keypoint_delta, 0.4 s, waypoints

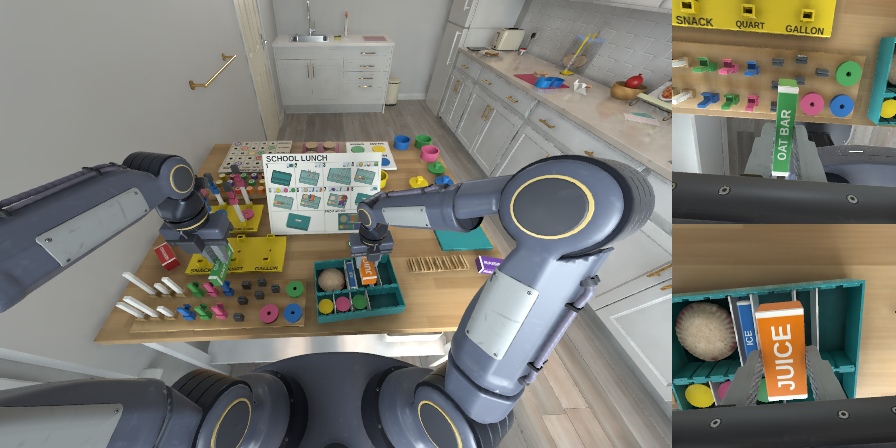R 93 582 356, 1 100 0, 99 -1 13, 41. L -269 433 280, 0 100 -1, 100 0 2, 17. Base. Head -2 49. Camera 693, 0 75 66, 100 0 0

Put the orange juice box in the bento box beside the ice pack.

R491508502504499502495499501 L500500500496500500505500500 B500500500
